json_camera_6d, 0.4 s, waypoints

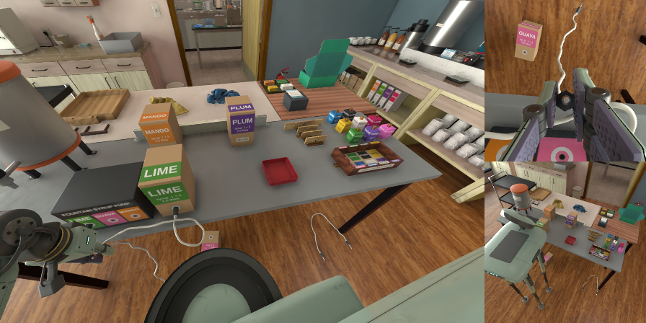R -384 251 445, -4 57 82, -96 21 -20, 15. Base. Camera 1346, 0 -68 -74
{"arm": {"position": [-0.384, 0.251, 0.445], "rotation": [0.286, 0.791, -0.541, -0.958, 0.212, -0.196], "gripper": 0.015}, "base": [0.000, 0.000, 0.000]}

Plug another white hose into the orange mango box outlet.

{"arm": {"position": [-0.385, 0.251, 0.445], "rotation": [0.286, 0.792, -0.540, -0.957, 0.212, -0.196], "gripper": 0.000}, "base": [0.000, 0.000, 0.000]}
